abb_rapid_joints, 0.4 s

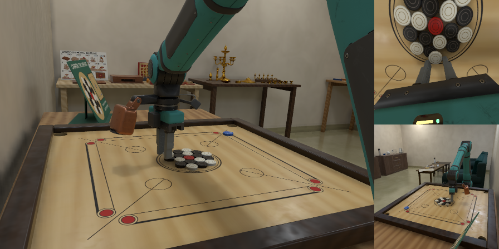R joints -1 20 96 0 63 -104, 823 13 31, 1 0 -100, -97 -26 -1, 30. Base. Camera 107 215 289, 91 -34 -23, -33 -94 5
MoveAbsJ [-1.0,20.1,96.4,0.0,62.9,-103.9], vmax, fine, tool0;
g_MoveTo 30.1;
Set_base [0.0,0.0,0.0];

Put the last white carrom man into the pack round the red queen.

MoveAbsJ [-1.3,18.6,99.0,-0.1,62.1,-105.8], vmax, fine, tool0;
g_MoveTo 27.0;
Set_base [-0.2,0.0,0.0];
